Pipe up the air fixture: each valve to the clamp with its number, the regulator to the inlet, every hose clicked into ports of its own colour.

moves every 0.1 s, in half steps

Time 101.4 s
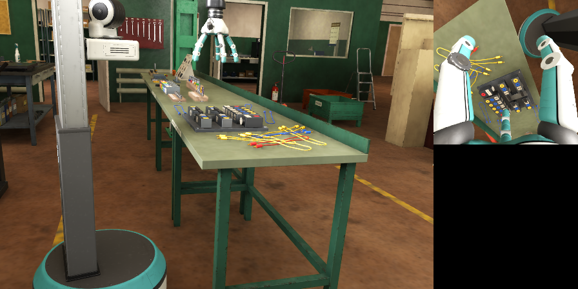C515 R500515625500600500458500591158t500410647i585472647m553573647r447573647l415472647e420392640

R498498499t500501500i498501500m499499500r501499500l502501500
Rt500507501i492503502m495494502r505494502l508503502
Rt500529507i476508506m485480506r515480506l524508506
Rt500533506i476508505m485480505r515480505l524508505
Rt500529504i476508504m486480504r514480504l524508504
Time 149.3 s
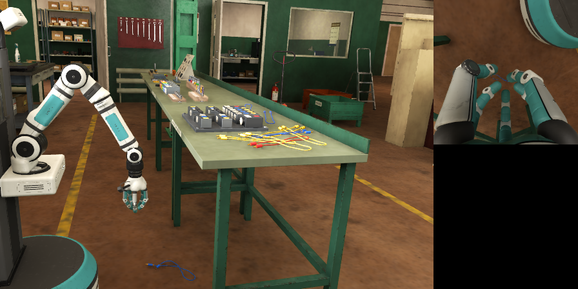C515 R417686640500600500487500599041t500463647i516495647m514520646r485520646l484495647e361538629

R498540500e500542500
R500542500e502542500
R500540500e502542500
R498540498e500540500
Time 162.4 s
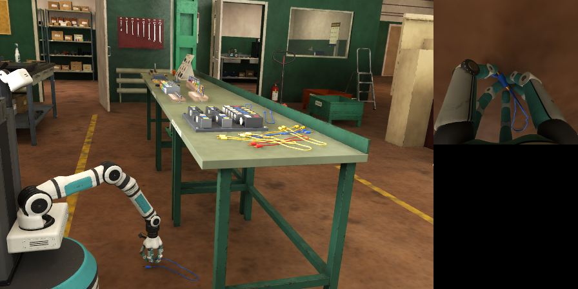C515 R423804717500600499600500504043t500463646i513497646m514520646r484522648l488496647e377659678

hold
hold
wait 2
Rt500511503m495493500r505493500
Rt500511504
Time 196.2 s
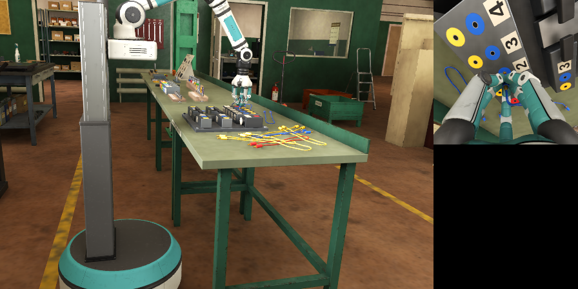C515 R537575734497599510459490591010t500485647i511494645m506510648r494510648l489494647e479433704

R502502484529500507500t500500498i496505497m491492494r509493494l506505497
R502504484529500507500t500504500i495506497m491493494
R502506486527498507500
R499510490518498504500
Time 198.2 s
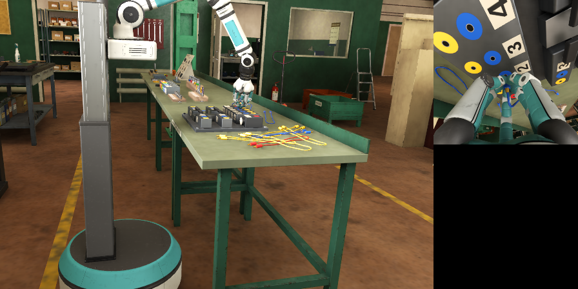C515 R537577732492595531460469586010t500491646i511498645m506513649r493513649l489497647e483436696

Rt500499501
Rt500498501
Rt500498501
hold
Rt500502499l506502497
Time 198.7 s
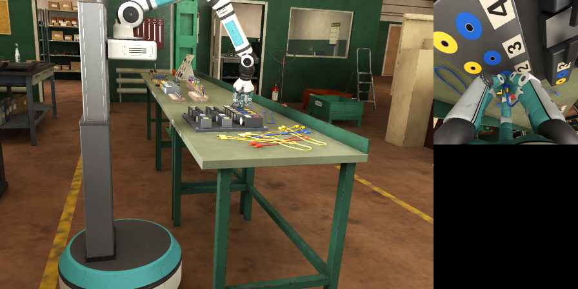C515 R537577732492595531460469586010t500488648i511497645m505512649r493512649l488496647e483436696

Rt500503498i498500501m495492495r506493495l502501499
R496508500t500498498i503498501m503499497r499499497l498499499
R496504502t500494499i507497502m506502497r496502497l495498499
R496498502t500492498i508497500m507503496r495504496l493498498
R496494500t500493499i507498500m506504497l494498499
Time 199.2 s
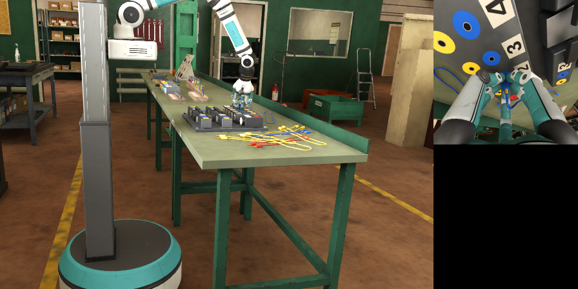C515 R537578733492595530460469586016t500483646i516495647m510512645r490512646l485495646e483437697

R496488500492500499500t500498500i502499499m502503500r498503500l497499500
R496484502482500496500t500501501m500501502r500501502l500500501
R498480504475500493500i498501500
R498482502473500491500m499499501
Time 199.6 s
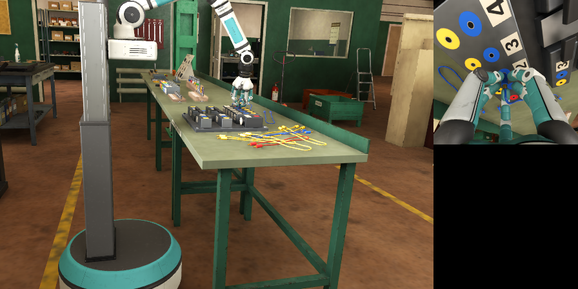C515 R537575733494598519459480589022t500481646i518494646m512515646r489515646l482494646e481434700

R498480502473500491500
R496482502473500493500m499500500
R498486502481500494500
R500492500490500497500
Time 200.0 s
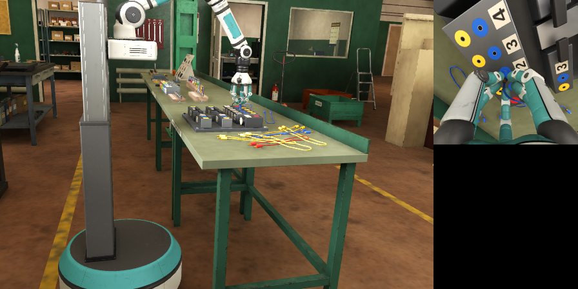C515 R536572733500600501458499591021t500482646i517495647m511515646r489515646l483494647e477431706

hold
hold
Rt500502500i498500500m499498500r502498500l502501500
Rt500509501i494502500m496495500r504495500l506502500
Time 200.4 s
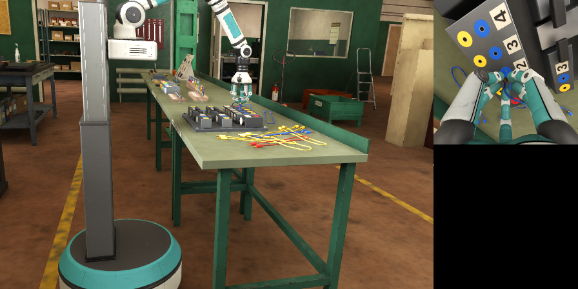C515 R537572733500600500458500591021t500482646i517495647m511515646r489515647l483494647e477431706

Ri494502500m496495500r504495500l506502500
Rt500508500i494502500m496495500r504495500l506502500
Ri494502499m496495499r504495499l506502499
Rm497496500r503496500l505501500
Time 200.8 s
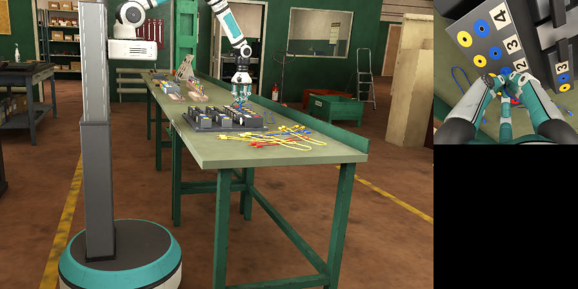C515 R537572733500600500458500591007t500490648i512496647m507510647r493510647l488497647e477431706

Ri496501499
Rr502497499l504501499
hold
hold
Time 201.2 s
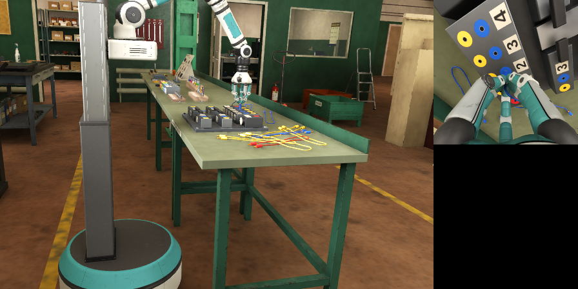C515 R537572733500600500458500591006t500490648i511497648m507509648r493509648l490496648e477431706

R498506498
R498514498
R498520498
R496520498t500503498i496501498m498496498r503497498l504502497
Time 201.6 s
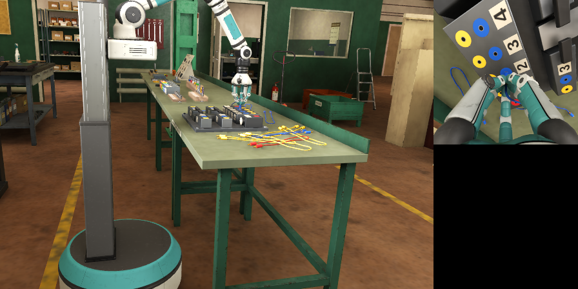C515 R537574733500600500458500591004t500490647i510497647m506509648r494508648l490497648e477432707

R496528496t500504498i494502498m497495497r504495497l505502497
R496534496t500505497i492502497m497493496r505494496l504501498
Rt500506497m496492495r506493495l505501498
Rt500507497m496492496r507492495l506501498
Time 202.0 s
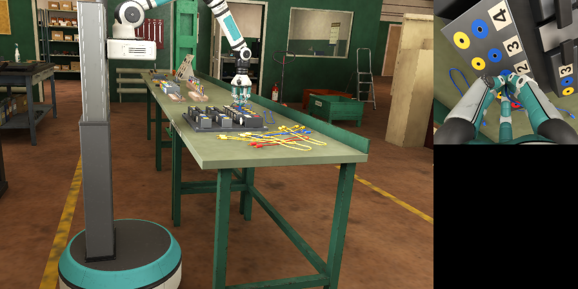C515 R537575733500600500458500591003t500491647i509497648m506508647r495507647l491497647e478434707

R498516500t500509496i494502498l507502497
R498510500
R498510500
hold
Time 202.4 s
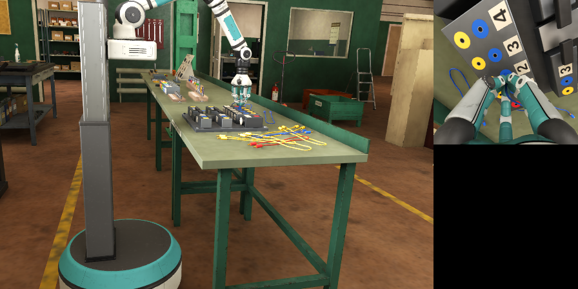C515 R537575733500600500458500591003t500491648i510497648m506508648r495507647l491497648e478433707

R496510500
hold
Rt500491500i503499501m504505501r496505501l495498501
Ri504499501l494498501
Rt500491500i506498501m504505501r496505501l494498501
Rt500490499i507499501m504505500r497506500l494498500
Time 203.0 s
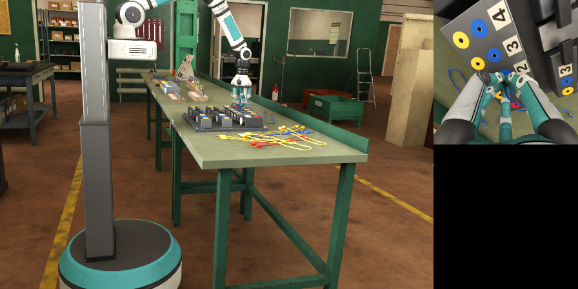C515 R536575733500600500458500591013t500484647i510496648m508511648r492510648l488496648e478433707

Rt500490499i507500501m504505500r496506500l495499500
Rt500490499i501501500m504506500l499500500
Rt500487501i499500499m503505500r496505500l501501500
Rt500489500i498500498m502504499r496504499l501501499
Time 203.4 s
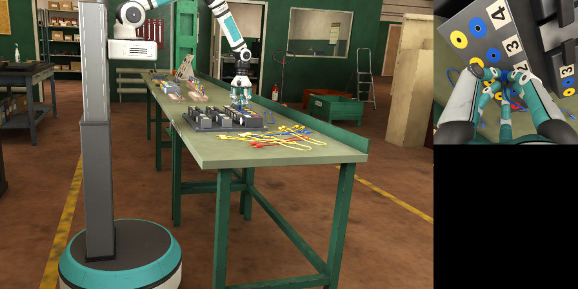C515 R536576733500600500458500591029t500472646i517495649m513516648r489516648l484494648e478434707

hold
Rr498502499l500500499
hold
hold
hold
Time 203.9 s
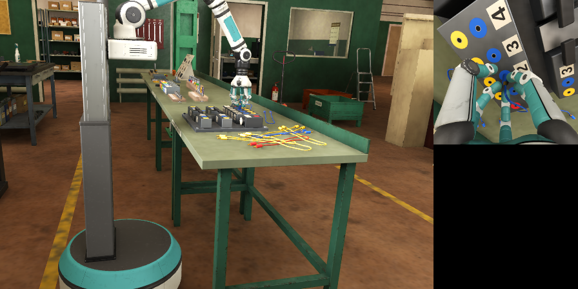C515 R536576733500600500458500591041t500463646i515495647m514519647r485519646l485495647e478434707

R500472496
R501442494
R501418494
R499408494
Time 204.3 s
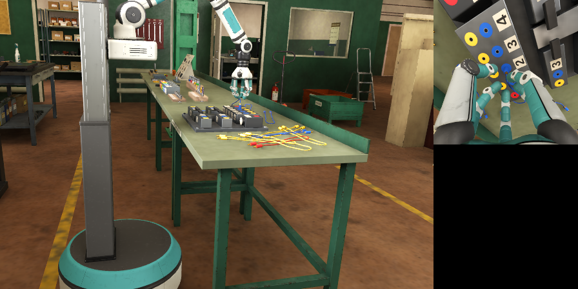C515 R537563733500600500458500591041t500463646i515495647m514519647r485520646l485495647e474427705

R498420496
R498446498
R500474498
hold
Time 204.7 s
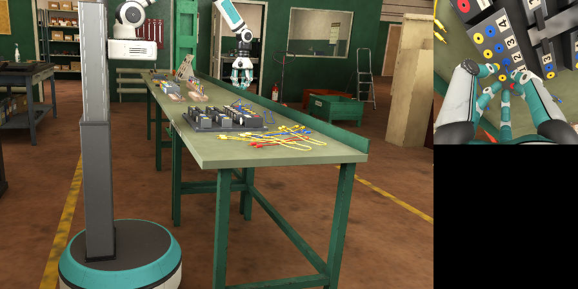C515 R537553732500600500458500591041t500463646i515495647m514519647r485520646l485495647e470420703

R498498498
hold
hold
B507498500
B517495500
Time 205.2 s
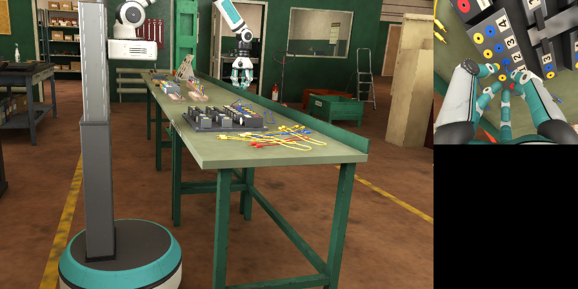C515 R537553732500600500458500591041t500463646i515495647m514519647r485520646l485495647e470419703

B528492501
B533491501
B533491501
B526493500
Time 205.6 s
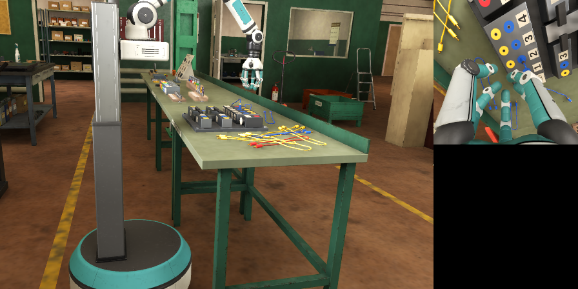C515 R552554733500600500458500591041t500463646i515495647m514519647r485520646l485495647e484420703

B515496500
hold
hold
hold
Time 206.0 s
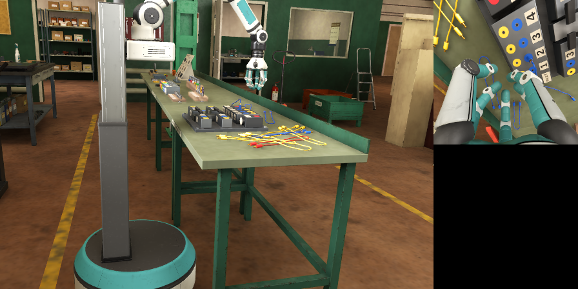C515 R555553733500600500458500591041t500463646i515495647m514519647r485520646l485495647e487419703

hold
hold
hold
hold
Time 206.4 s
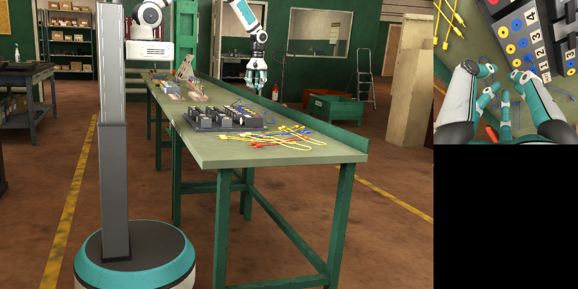C515 R555553733500600500458500591041t500463646i515495647m514519647r485520646l485495647e488420703

hold
hold
hold
R515498476
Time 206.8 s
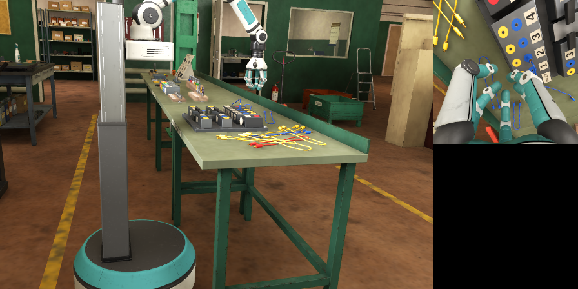C515 R555553733500600500458500591041t500463646i515495647m514519647r485520646l485495647e488419703

R530498451500504500500
R537498440500524500500
R537498440500544500500
R534498448498558500500
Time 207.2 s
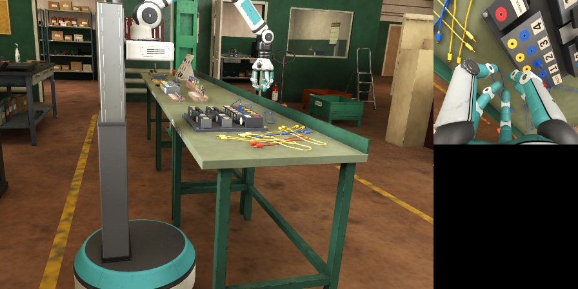C515 R563553722500600500474500597041t500463646i515495647m514519647r485520646l485495647e492421697

R527498457498566500500
R522498464498568498500
R520498466498568500500
R520498468498568500500
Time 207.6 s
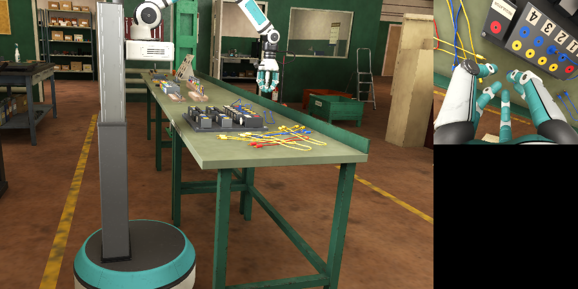C515 R568553714499600499525502597041t500463646i515495647m514519647r485520646l485495647e494423694

R520498468498568500500
R518498470498568500500
R517498472498568500500
R517498472500568502500
